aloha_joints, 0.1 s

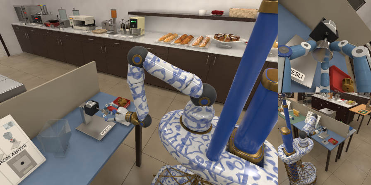R joints -23 56 10 137 20 -98 75, 524 184 183, 98 16 -12, 18 -96 20, 34, tips 0 -27 146, 18 11 146, -23 14 146. Torso joints 578. Base. Camera -39 641 761, 49 -69 -54, -81 -58 0
[-0.398, 0.982, 0.170, 2.398, 0.347, -1.712, 1.315, 0.24, 0.000, -0.027, 0.146, 0.018, 0.011, 0.146, -0.023, 0.014, 0.146, 0.578, 0.000, 0.000, 0.000]

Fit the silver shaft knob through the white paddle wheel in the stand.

[-0.389, 0.978, 0.162, 2.367, 0.332, -1.676, 1.307, 0.14, 0.000, -0.007, 0.137, -0.006, -0.003, 0.131, 0.003, -0.001, 0.132, 0.578, 0.000, 0.000, 0.000]
